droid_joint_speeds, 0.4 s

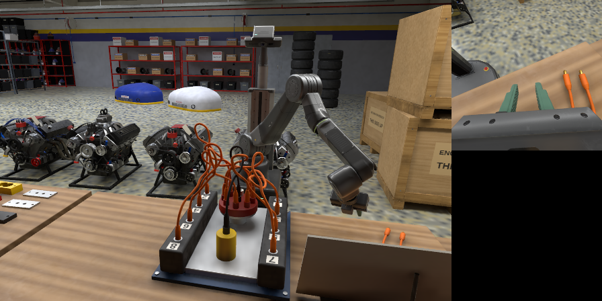R joints -39 54 64 39 85 47, 420 402 69, -61 31 -73, 37 92 8, 32. Torso joints 408. Base. Camera 1448 170 577, -93 -21 -29, -22 98 1

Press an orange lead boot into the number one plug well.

[-0.04, 0.18, -0.28, -0.02, 0.20, 0.25, 0.71, 0.000, 0.000, 0.000, 0.000]
